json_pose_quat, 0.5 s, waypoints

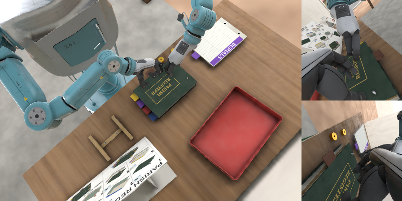R 465 137 895, 48 4 -88, -7 100 0, 30, tips 16 16 107, 16 77 107, 6 44 75. L 475 232 898, 0 -15 -99, -24 96 -14, 41, tips 15 -18 124, 24 -74 125, 7 -75 125. Base. Camera 806 -39 1711, -32 13 -94, 61 79 -10
{"right": {"position": [0.465, 0.137, 0.895], "rotation": [0.248, -0.036, 0.968, 0.009], "gripper": 0.030, "thumb": [0.016, 0.016, 0.107], "index": [0.016, 0.077, 0.107], "middle": [0.006, 0.044, 0.075]}, "left": {"position": [0.475, 0.232, 0.898], "rotation": [0.010, 0.121, -0.990, 0.074], "gripper": 0.041, "thumb": [0.015, -0.018, 0.124], "index": [0.024, -0.074, 0.125], "middle": [0.007, -0.075, 0.125]}, "base": [0.000, 0.000, 0.000]}

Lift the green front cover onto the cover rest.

{"right": {"position": [0.422, 0.152, 0.898], "rotation": [0.185, -0.035, 0.982, 0.007], "thumb": [0.016, 0.015, 0.107], "index": [0.016, 0.078, 0.108], "middle": [0.006, 0.044, 0.074]}, "left": {"position": [0.585, 0.228, 0.890], "rotation": [0.019, 0.047, -0.988, 0.147], "gripper": 0.042, "thumb": [0.015, -0.017, 0.124], "index": [0.024, -0.075, 0.125], "middle": [0.007, -0.075, 0.126]}}
